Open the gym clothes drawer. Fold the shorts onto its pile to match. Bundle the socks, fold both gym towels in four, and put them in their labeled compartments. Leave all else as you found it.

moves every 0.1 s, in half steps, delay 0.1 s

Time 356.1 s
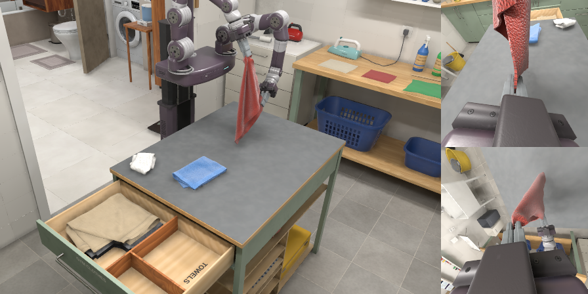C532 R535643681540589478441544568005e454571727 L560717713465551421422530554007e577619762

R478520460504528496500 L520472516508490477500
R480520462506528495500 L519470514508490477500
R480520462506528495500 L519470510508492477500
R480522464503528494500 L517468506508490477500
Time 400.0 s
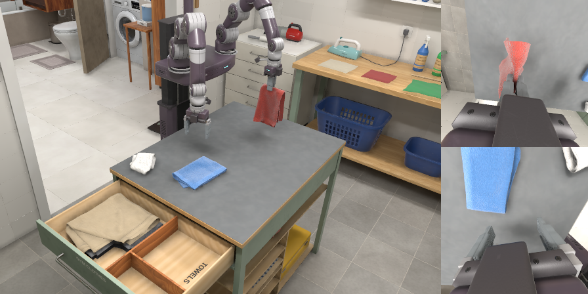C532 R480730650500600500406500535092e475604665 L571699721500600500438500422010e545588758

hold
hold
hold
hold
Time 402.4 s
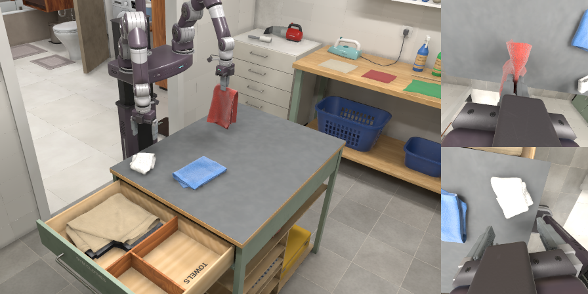C532 R418730644501600500406501535092e414604659 L509699715500600500438500422010e484589752

B491491500
hold
hold
hold
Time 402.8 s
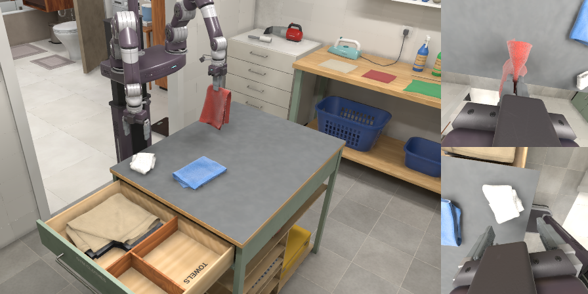C532 R411730643500600500406501535092e407604659 L502699714500600500438500422010e477588751

hold
hold
hold
hold
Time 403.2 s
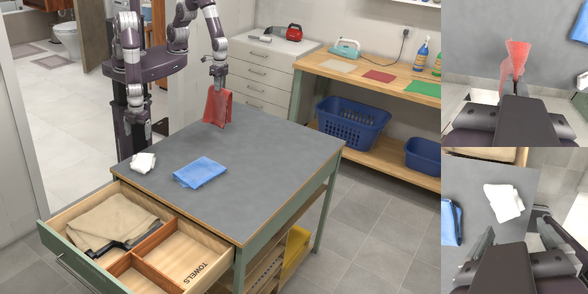C532 R412730643500600500406500535092e407604658 L503699714500600500438500422010e477588751

hold
hold
hold
hold
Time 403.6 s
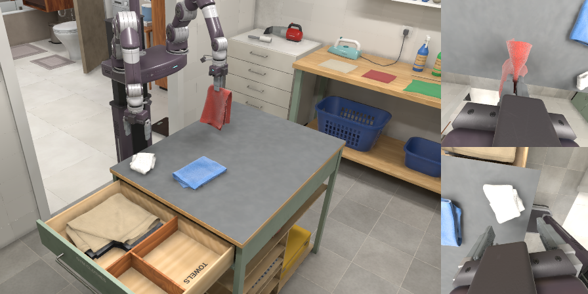C532 R412730643500600500406500535092e407605658 L503699714500600500438500422010e477588751

hold
hold
hold
hold
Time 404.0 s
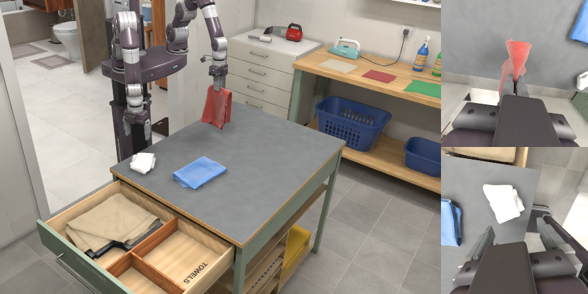C532 R412730643500600500406500535092e407604658 L503699714500600500438500422010e477588751

hold
hold
hold
hold
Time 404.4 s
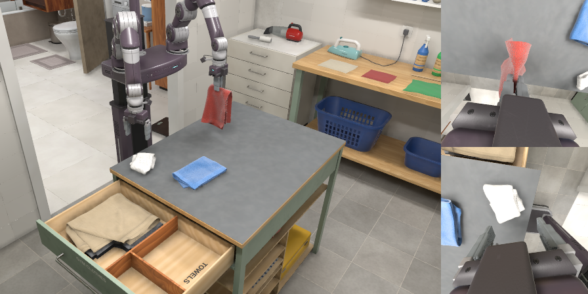C532 R412730643500600500406500535092e407605658 L503699714500600500438500422010e477588751

hold
hold
R506514495500496500500
R511534489500494500500
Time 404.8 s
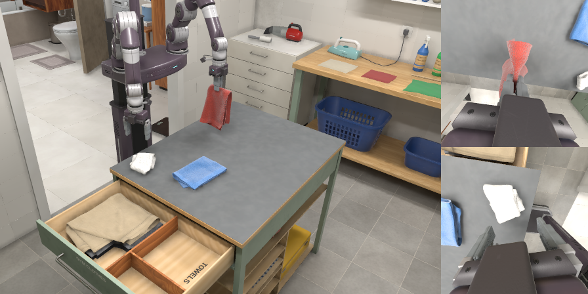C532 R412730643500600500406500535092e407605658 L503699714500600500438500422010e477588751

R517550484500490500500
R520560480500488500500
R520562480500486500500
R516556482498486500500
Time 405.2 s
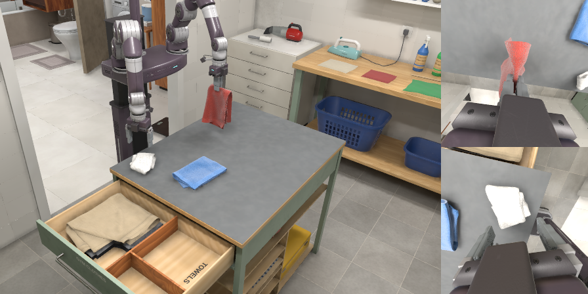C532 R415740639500600500404500529092e411614653 L503699714500600500438500422010e477588751

R511548489498486500500
R508542495498490498500
R504538500498494498500
R500536500
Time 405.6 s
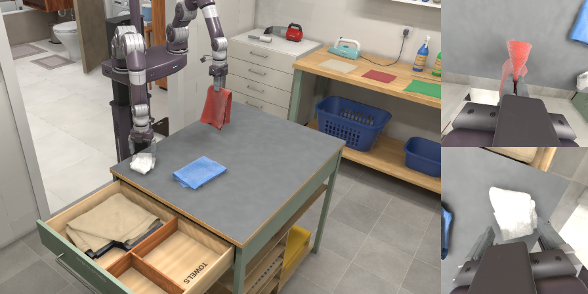C532 R418752636500600500402500520092e414625650 L503699714500600500438500422010e477588751

R498532502
R500528502500500500500
R500524502
R500520502
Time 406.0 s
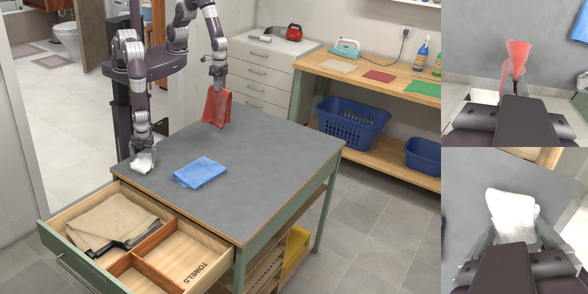C532 R418759636500600500402500518092e414633648 L503699714500600500438500422010e477588751

R500514502
R498508504
hold
R500498502
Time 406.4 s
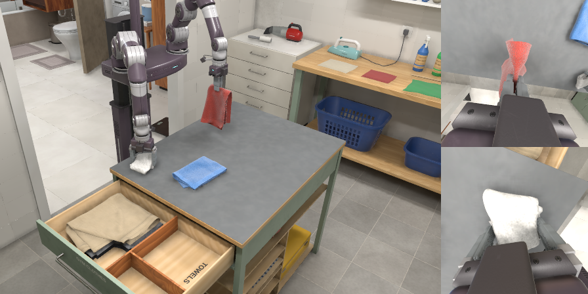C532 R418763636500600500402500518092e414636647 L503699714500600500438500422010e477588751

hold
hold
hold
hold
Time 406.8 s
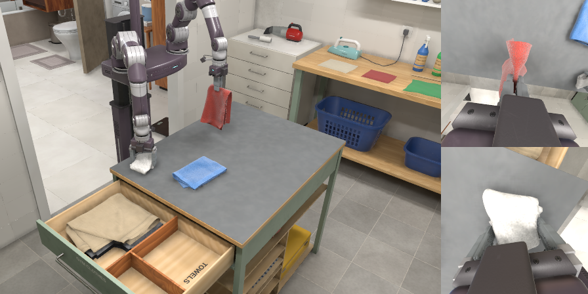C532 R418763636500600500402500518092e414636647 L503699714500600500438500422010e477588751

hold
hold
hold
hold
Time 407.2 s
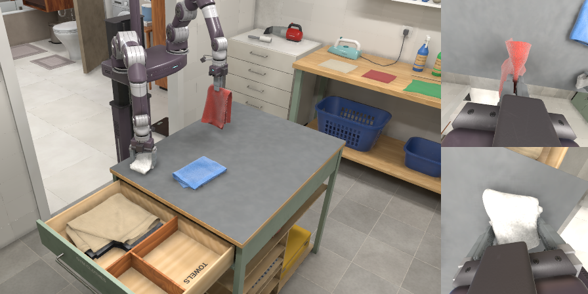C532 R418763636500600500402500518092e414636647 L503699714500600500438500422010e477588751

hold
hold
R498502502
R498506502
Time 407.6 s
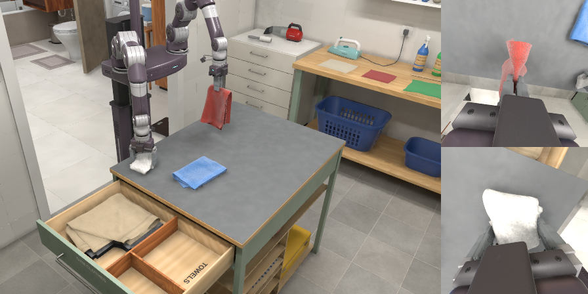C532 R418763636500600500402500518092e414636647 L503699714500600500438500422010e477588751

R500508502
R500506502
R500504502
hold
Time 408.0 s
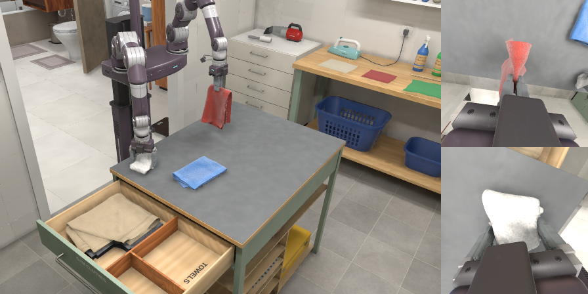C532 R418764636500600500402500519092e414637647 L503699714500600500438500422010e477588751

hold
R500504502498500498493
hold
hold
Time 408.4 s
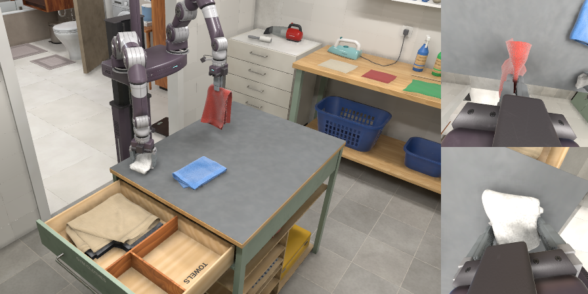C532 R418764636500600500402500519085e415638647 L503699714500600500438500422010e477588751

hold
R500504502500500500492
hold
R500504502498500498491
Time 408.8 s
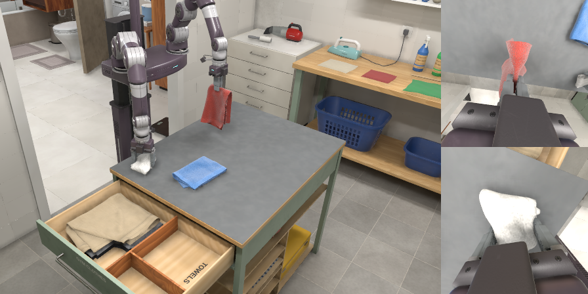C532 R418764636499600501402499519077e414638647 L503699714500600500438500422010e477588751

hold
R500504504498500498492
hold
R500504502500500500492
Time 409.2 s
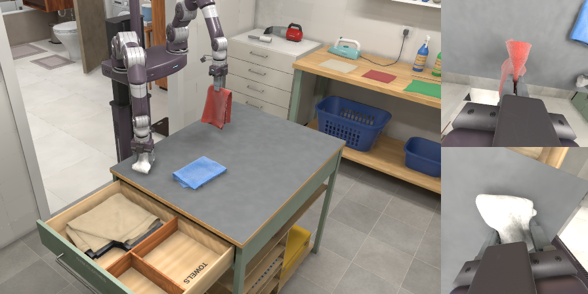C532 R418764636500600500402500519061e414637647 L503699714500600500438500422010e477588751

hold
R502504502498500498494
R502504502498500498500
hold
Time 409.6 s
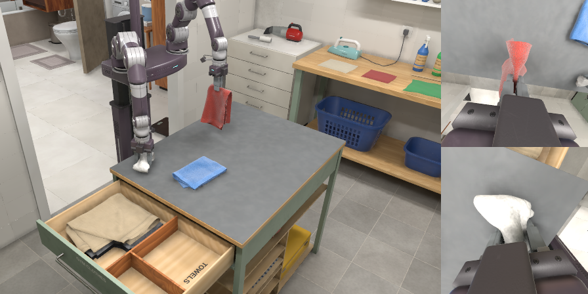C532 R418764636500600500402499519048e414638647 L503699714500600500438500422010e477588751

hold
hold
hold
hold
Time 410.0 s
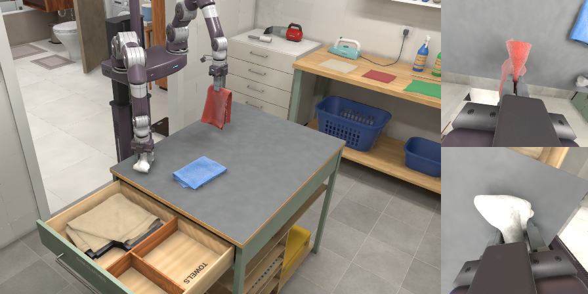C532 R418764636500600500402500519048e414638647 L503699714500600500438500422010e477588751

hold
hold
hold
hold
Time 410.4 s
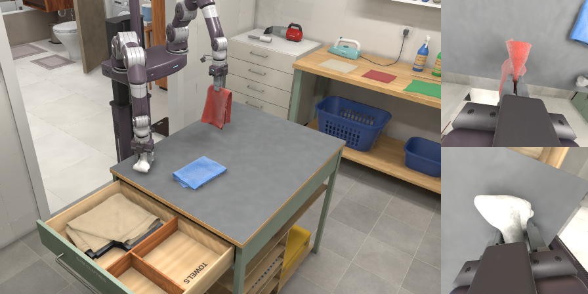C532 R418764636500600500402500519048e414638647 L503699714500600500438500422010e477588751

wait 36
R500504502498500500490
R500504502498500500490
hold
hold
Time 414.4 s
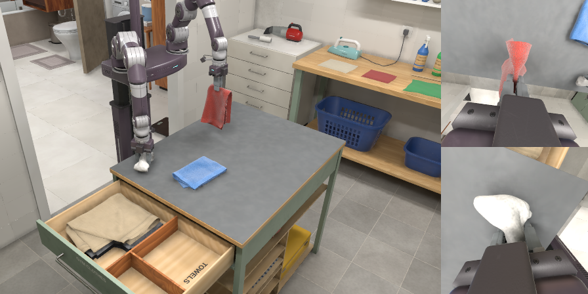C532 R418764636499600500402499519039e414638647 L503699714500600500438500422010e477588751

R500504504500500498492
hold
R500504504500500500490
R500504504500500500490
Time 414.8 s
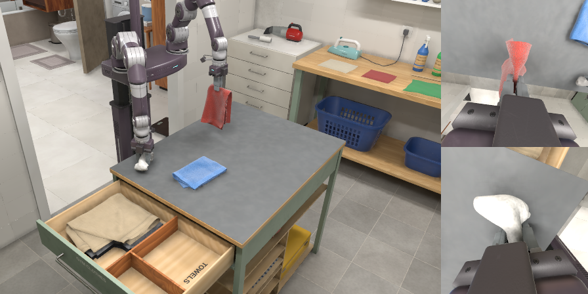C532 R418764636500600500402500519024e414637647 L503699714500600500438500422010e477588751

R500504504498500498490
R500504502498500498490
hold
hold
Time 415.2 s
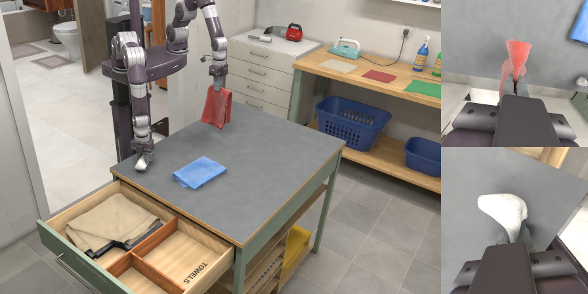C532 R418764636500600500402500519020e414637647 L503699714500600500438500422010e477588751

R500504504500500500490
hold
hold
hold
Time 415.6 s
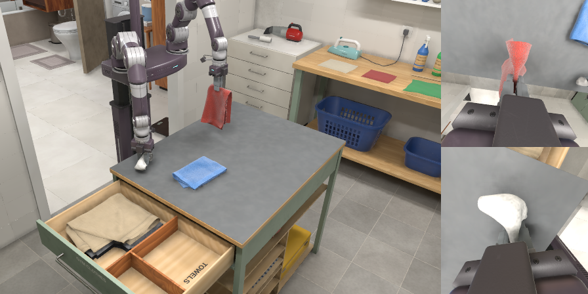C532 R418764636500600500402500519019e415637647 L503699714500600500438500422010e477588751

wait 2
R500500502
R500492502
R500482504
R500470504
R500460504500496500500
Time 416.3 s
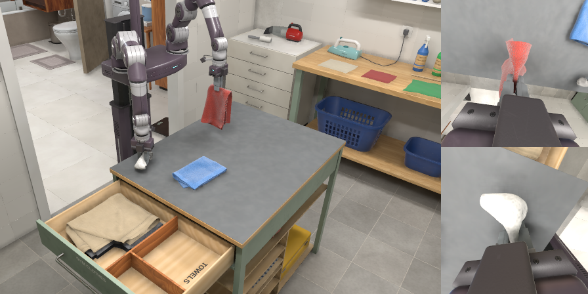C532 R418762636500600500402500519018e414636647 L503699714500600500438500422010e477588751

R500454504500490500500
R504448504500486500500
R510440503500482500500
R518432504500480500500
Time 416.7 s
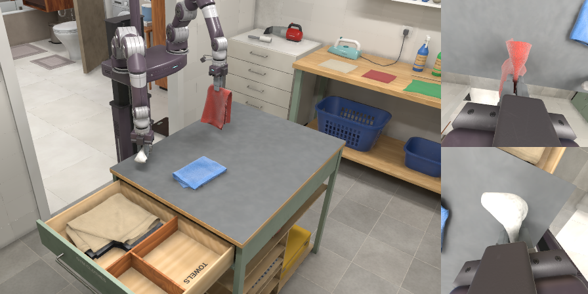C532 R419752636500600500401500511018e414627650 L503699714500600500438500422010e477588751

R521428506500482500500
R517438506502486500500
R513454505502488500500
R506476503
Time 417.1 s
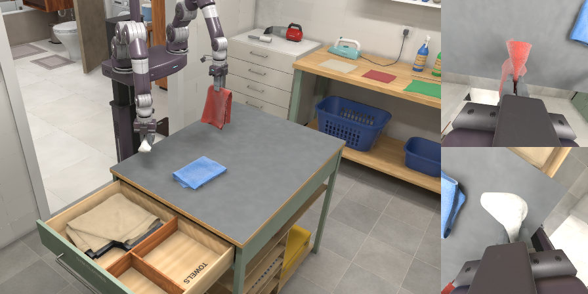C532 R423738637500600500400500500018e415614655 L503699714500600500438500422010e477588751

hold
hold
hold
hold
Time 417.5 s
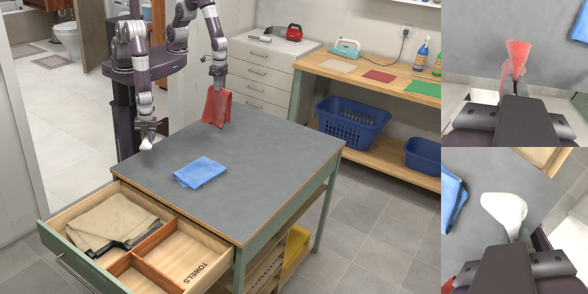C532 R423737637500600500400500498018e415612656 L503699714500600500438500422010e477588751

hold
hold
R500498502
hold
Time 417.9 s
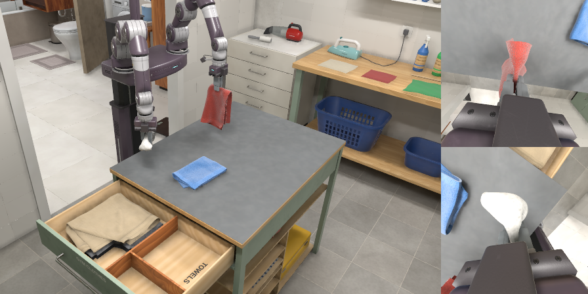C532 R423737637500600500400500498018e415612656 L503699714500600500438500422010e477588751

hold
hold
hold
R513496513498492500500 L511494513
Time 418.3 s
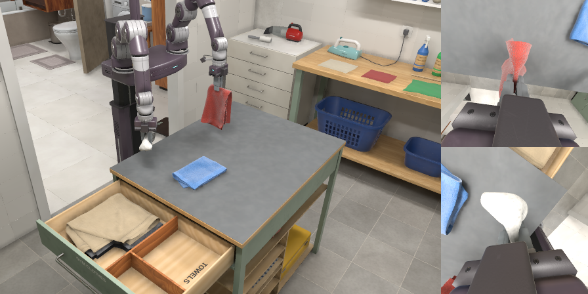C532 R423737637500600500400500498018e415612656 L503699714500600500438500422010e477588751

R528494521500484500500 L526488524498500498500
R547492534500478500500 L544482536498500496500
R558490541500476498500 L554480543498500496500
R562490544500474498500 L559478547498500496500
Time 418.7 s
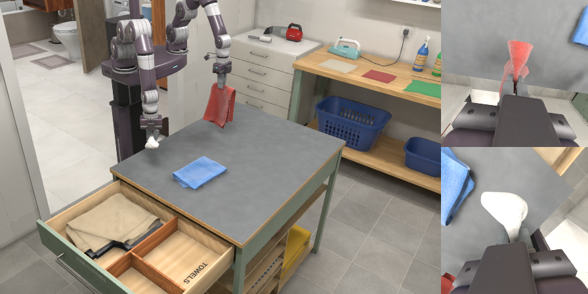C532 R430736641500600500401500487018e420611659 L509697719501600499438500422010e478587754

R562490544500472500500 L559476547498500496500
R560490545500472500500 L558476545500500496500
R560490543500472498500 L556478545500500496500
R562490542502472498500 L556478545497500494500
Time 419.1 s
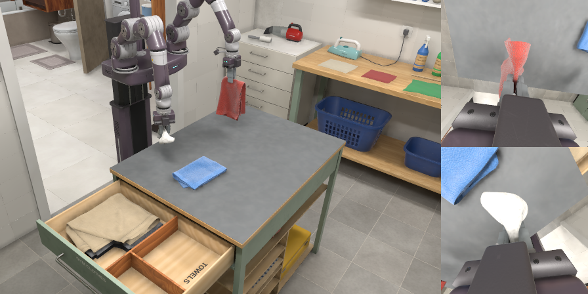C532 R444734650500600499405499469018e430610666 L522692728503600497438499422010e482585761

R562490542502472500500 L556478545
R562490544500472500500 L558476545498500496500
R562490542500472498500 L559478547500500496500
R562490542502472498500 L556478545499500494500
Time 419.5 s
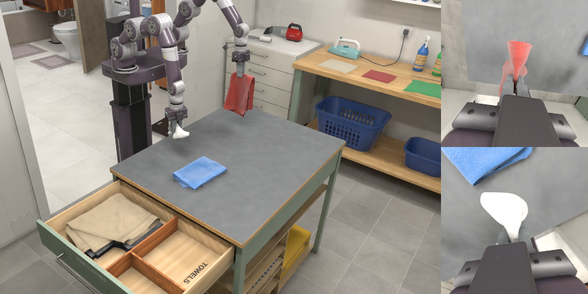C532 R457732659499600499413499451018e438609675 L534688737506600494438499422010e486585768

R560492543502472500500 L554476543497500494500
R560492541500472500500 L556476543
R560492541500472498500 L556476545498500496500
R562490540500472498500 L556478545
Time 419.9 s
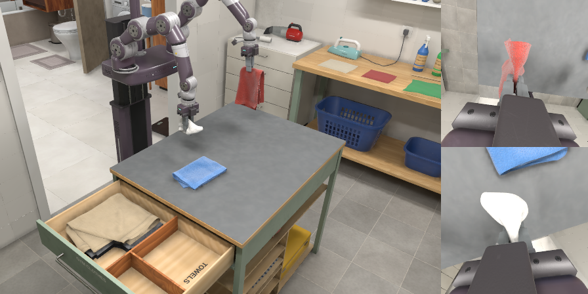C532 R471731668499600499424499435018e445610683 L547683746508599493437499422010e490585773

R560490541502474500500 L554478541497500494500
R545492534502478500500 L541482532
R530494523500484498500 L528486523
R513496511500492498500 L511492511
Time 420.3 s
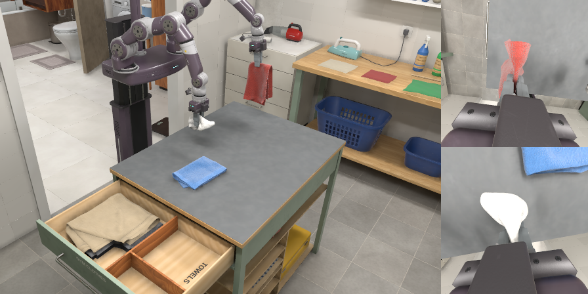C532 R482729676499600500436500423018e450611690 L557680754510599491437499422010e494587778

R502498502
hold
hold
R498498500500498500500
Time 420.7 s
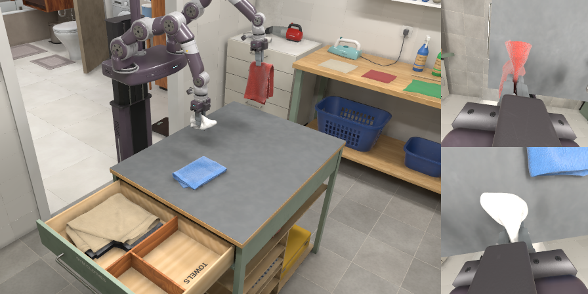C532 R483729676500600500437500422018e451611691 L558679755511599491437500422010e495587778

hold
L496496500
hold
hold
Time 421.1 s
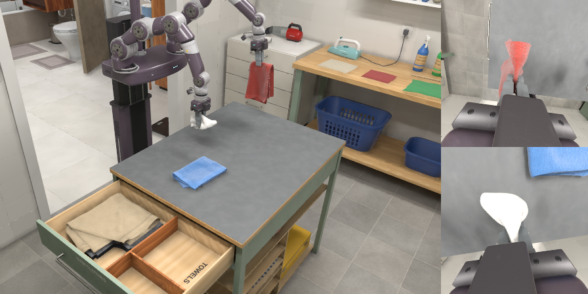C532 R484729676500600500438500422018e451611691 L558679755511599491437500422010e495587778

L496498498
hold
hold
hold
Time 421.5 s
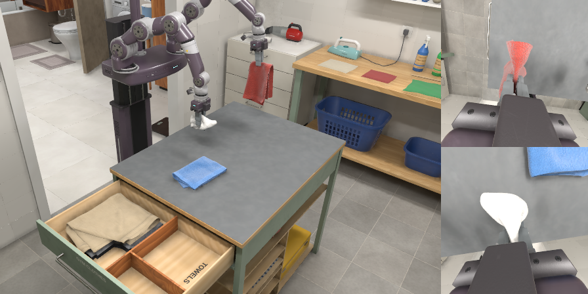C532 R484729676500600500438500422018e451611691 L558679755510599491437500422010e495587778

B500497500
B500492500
B500486500
B500479500
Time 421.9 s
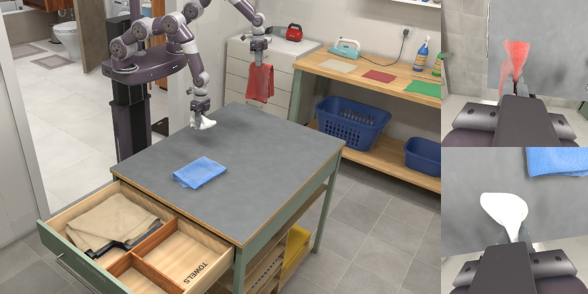C532 R483729675500600500438499422018e450611690 L558679754510599491437499422010e494587777

B500473500
B500467500
B500461500
B500455500
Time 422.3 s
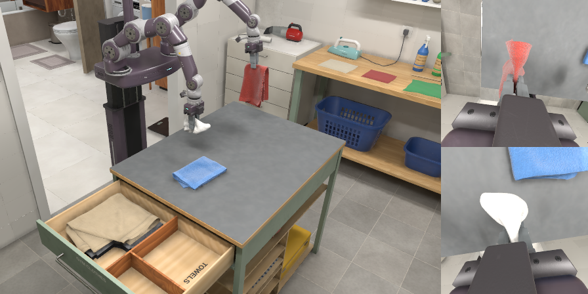C532 R475729665500600500437500422018e443611682 L550679744510599491437500422010e487587769

B500451500
B500446500
B500441500
B500438500
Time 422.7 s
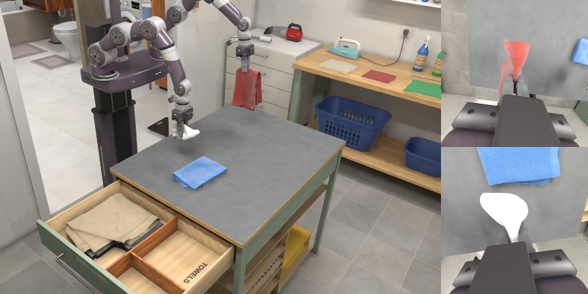C532 R462729649500600500438500422018e431611666 L537679727510599491437500422010e474587753

B500435500
B499431500
B499428500
B500426500
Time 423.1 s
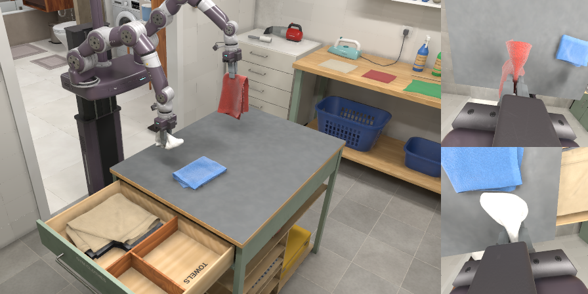C532 R444729627500600500438500422018e414611645 L519679705510599491437500422010e458587731

B500426500
B500424500
B500424500
B500423500
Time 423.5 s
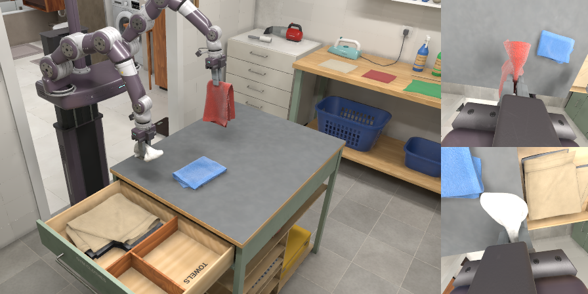C532 R425729602500600500437500422018e394611620 L499679680510599491437500422010e438587707

B500425500
B500426500
B500428500
B500430500
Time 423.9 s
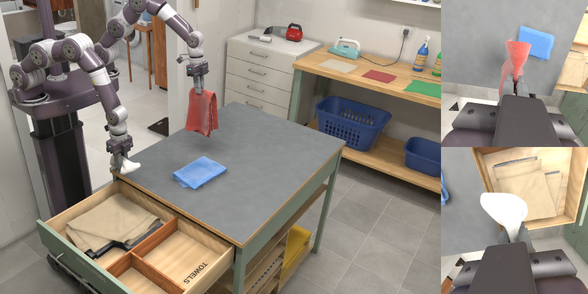C532 R405729577500600500438500422018e375611595 L480679656511599491437500422010e418587682

B500433500
B499436500
B499440500
B500444500
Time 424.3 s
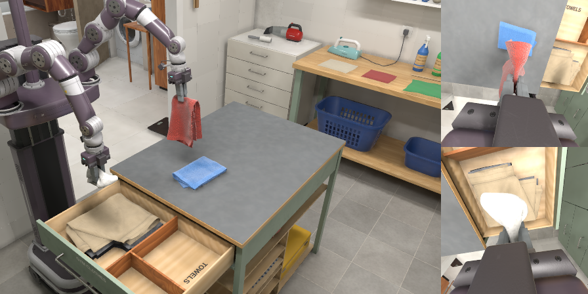C532 R388729555500600500438500422018e357611573 L462679634511599491437500422010e401587660

B500449500
B500453500
B500458500
R498498502 B500465500
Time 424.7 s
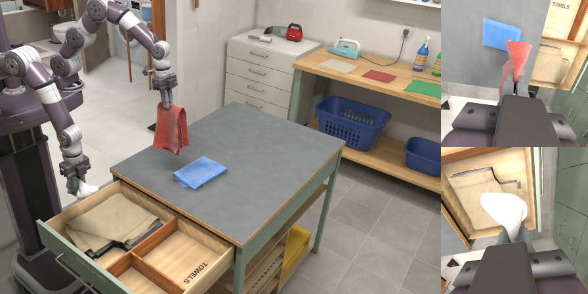C532 R375729539500600500438500422018e343611556 L449679617511599491437500422010e387587643

B500471500
B500477500
B500483500
B500489500
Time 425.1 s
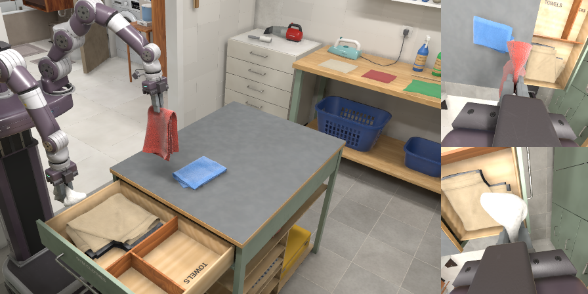C532 R367729529500600500438500422018e335611545 L442679608511599491437500422010e379587632

hold
B505499500
B514499499
B526498500
